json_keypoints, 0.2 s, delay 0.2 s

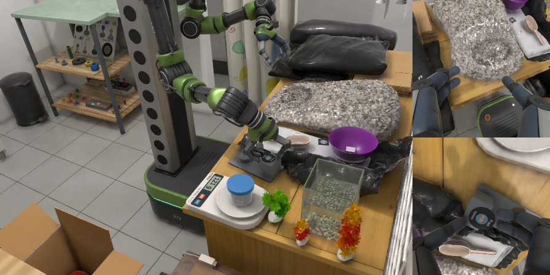R 548 -373 749, 12 9 -99, -93 -33 -14, 48, tips 0 -33 130, 12 32 131, -12 32 131. L 392 140 851, 61 -29 -74, -43 -90 0, 75, tips 0 47 146, 12 -45 147, -12 -45 147. Base. Camera 880 -1224 1504, -44 68 -58, 87 48 -10
{"right": {"points": [533.6, -383.8, 867.4, 579.9, -362.3, 753.6, 516.6, -384.5, 743.8], "thumb": [0.0, -33.1, 129.8], "index": [11.5, 31.7, 130.7], "middle": [-11.5, 31.9, 130.9]}, "left": {"points": [319.3, 174.2, 939.7, 371.8, 97.0, 850.5, 412.3, 182.9, 850.6], "thumb": [0.0, 46.7, 145.6], "index": [11.5, -45.4, 146.7], "middle": [-11.5, -45.3, 146.8]}, "base": [0.0, 0.0, 0.000]}

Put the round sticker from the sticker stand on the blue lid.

{"right": {"points": [533.6, -383.7, 867.2, 575.7, -363.6, 752.7, 520.7, -383.0, 744.3], "thumb": [0.0, -27.0, 129.8], "index": [11.5, 24.7, 130.7], "middle": [-11.5, 25.9, 130.9]}, "left": {"points": [319.4, 174.1, 939.6, 371.8, 96.7, 850.5, 412.5, 183.0, 850.6], "thumb": [0.0, 46.2, 145.6], "index": [11.5, -45.4, 146.3], "middle": [-11.5, -45.6, 146.8]}}
